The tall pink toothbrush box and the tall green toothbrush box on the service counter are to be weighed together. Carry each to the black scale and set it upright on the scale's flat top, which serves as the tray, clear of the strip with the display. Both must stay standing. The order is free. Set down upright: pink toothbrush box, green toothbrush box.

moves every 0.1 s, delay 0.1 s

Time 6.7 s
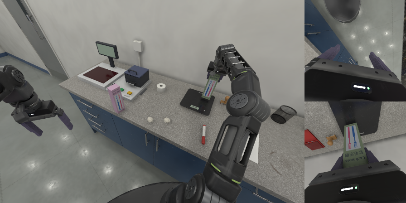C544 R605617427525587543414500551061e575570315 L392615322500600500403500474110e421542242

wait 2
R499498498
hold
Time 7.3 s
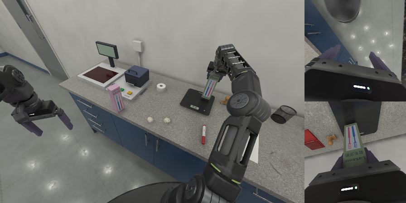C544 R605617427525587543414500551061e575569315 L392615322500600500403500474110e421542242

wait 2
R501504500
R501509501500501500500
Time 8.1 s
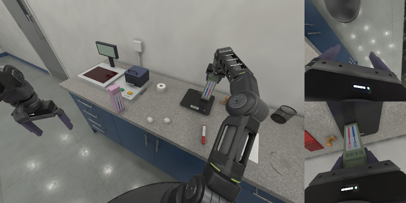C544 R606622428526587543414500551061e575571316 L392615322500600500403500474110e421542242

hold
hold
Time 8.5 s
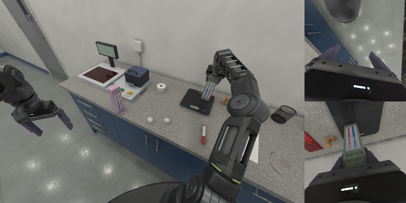C544 R606623429526586544414499551061e576572316 L392615322500600500403500474110e421542242

hold
hold
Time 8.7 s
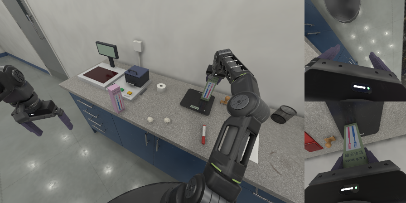C544 R606623429526586544414500551061e576572315 L392615322500600500403500474110e421542242

hold
hold
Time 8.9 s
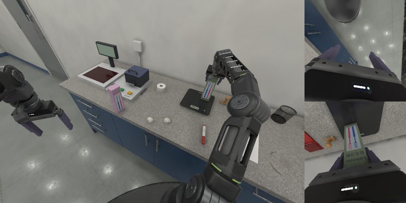C544 R606624429526586544414500551073e576572315 L392615322500600500403500474110e421542242

R499498499
hold
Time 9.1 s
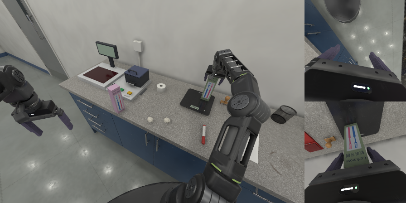C544 R606624429526586544414500551085e576572315 L392615322500600500403500474110e421542242

hold
hold
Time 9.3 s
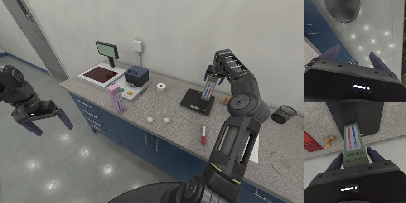C544 R606624429526586544414500551085e576572315 L392615322500600500403500474110e421542242

R497491495
R494481490500500499500
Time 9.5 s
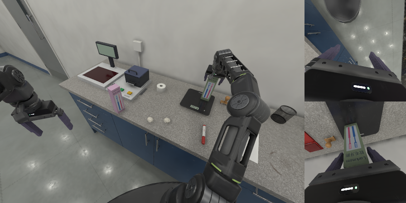C544 R606624429526586544414500551085e576572315 L392615322500600500403500474110e421542242

R491468483
R487461479
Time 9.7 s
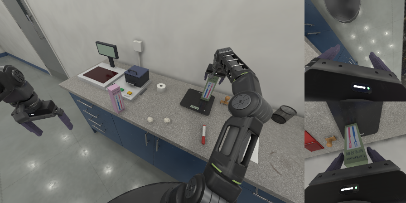C544 R605620427526586544414500551085e576569313 L392615322500600500403500474110e421542242

R481459478500497500500
R473463479499494500512
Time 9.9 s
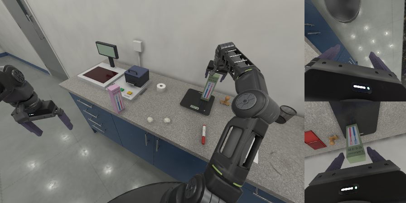C544 R602612423526586544414500551085e575564309 L392615322500600500403500474110e421542242

R462476482499491500500
R452489487500488501500
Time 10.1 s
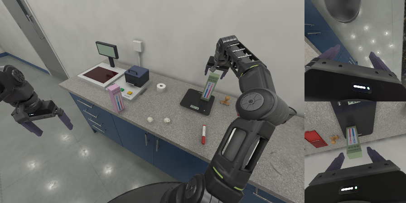C544 R597603418525586545412501547085e573559305 L392615322500600500403500474110e421542243

R448497489500486501500
R446500491500486500500
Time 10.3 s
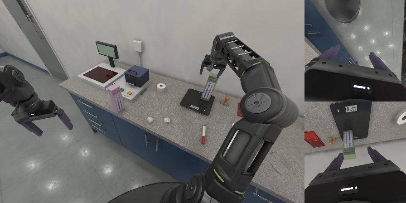C544 R586601416520586547408500539094e572555300 L392615322500600500403500474110e421541243

R446502491500486500500
R446502491499487500500
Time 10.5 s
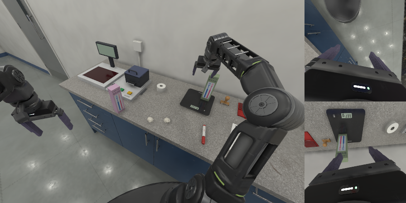C544 R575601414515586549404500529097e570552297 L392615322500600500403500474110e421541243

R447502491499487501500e497497497
R447501491500486501500e498498498
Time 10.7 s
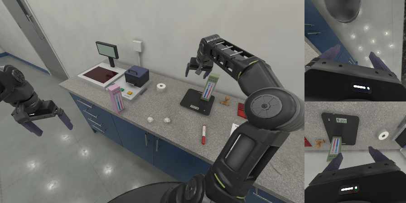C544 R563602412511586550402501519097e569551295 L392615322500600500403500474110e421541243

R448501491500486500500
R446501491500486500500
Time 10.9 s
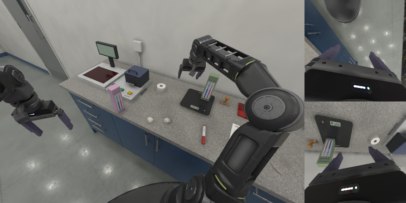C544 R551602410505586550400501509097e568550294 L392615322500600500403500474110e421542243

R446502491500487501500
R447502490500487501500
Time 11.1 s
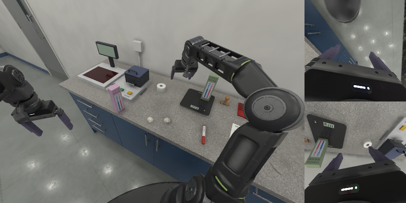C544 R539603409500586551400501498097e567550294 L392615322500600500403500474110e421542243

R447502490500486500500
R447502491500486500500
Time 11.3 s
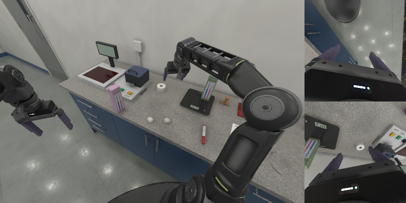C544 R527603407495586550401500489097e566550295 L392615322500600500403500474110e421542243

R447501491500486501500
R447501491500487501500e494507517
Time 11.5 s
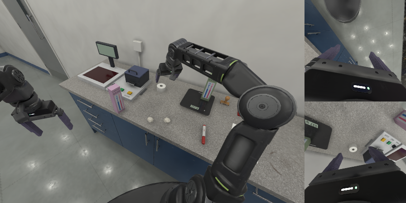C544 R515604405490586549402501478097e564550298 L392615322500600500403500474110e421542243

R448502490500487500500
R448502490500486500500
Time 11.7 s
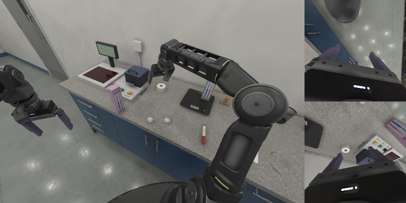C544 R504604403484586548405500468097e563552301 L392615322500600500403500474110e421542243

R447501490500486500500
R448501490500487501500
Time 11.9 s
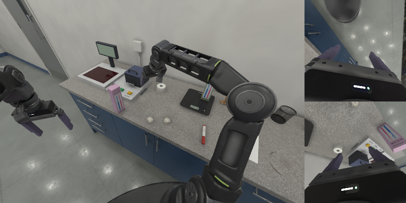C544 R492605401480587546409501458097e560553305 L392615322500600500403500474110e421542243

R447502490500487501500
R448502490500486500500
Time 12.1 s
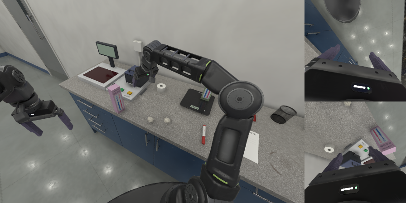C544 R480606399475587543414500450097e556555309 L392615322500600500403500474110e421542242

R449502490500486500500e476515521
R451502490500487501500e475515519
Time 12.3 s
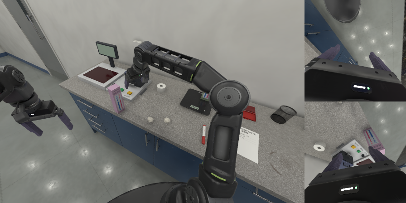C544 R469606397471587540420500441097e551558314 L392615322500600500403500474110e421542242

R456501492501489501500e476513515
R464500493501491500500
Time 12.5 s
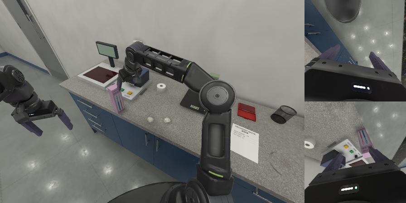C544 R458607395467587537426500433097e546561318 L392615322500600500403500474110e421542242

R475500494500494500500
R484500496500497501500
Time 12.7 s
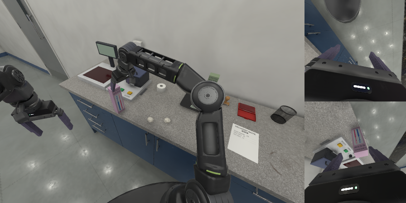C544 R449607394465587535431501428097e540564320 L392615322500600500403500474110e421542242

R493500498
R499499499
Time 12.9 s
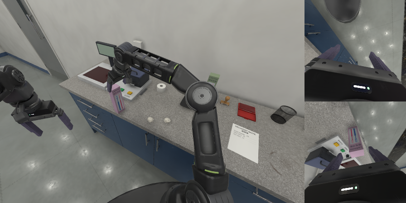C544 R445607393463587533433500426097e537565321 L392615322500600500403500474110e422542242

hold
hold
hold
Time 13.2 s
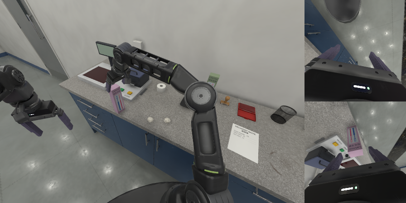C544 R445607393463587534433500426097e537565321 L392615322500600500403500474110e421542242

hold
R502499499
hold
R502499499
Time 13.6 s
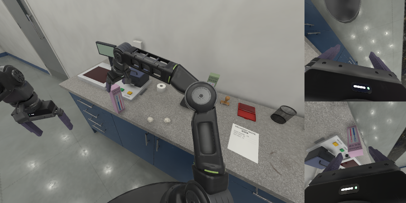C544 R445607393463587534433500426097e537565321 L392615322500600500403500474110e421542242

hold
hold
